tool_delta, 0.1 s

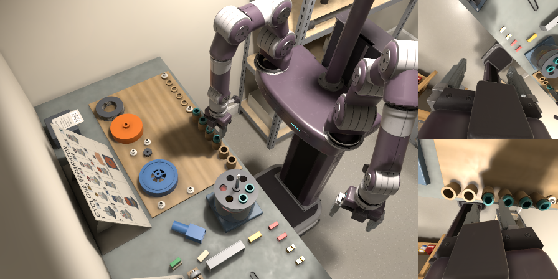R 46 1194 861, 0 100 0, -76 0 65, 45. L 416 992 414, 0 100 -1, -90 0 44, 94. Base. Camera 1313, 1 82 57, 100 -1 0

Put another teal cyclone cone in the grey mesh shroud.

R499500521 L500500500
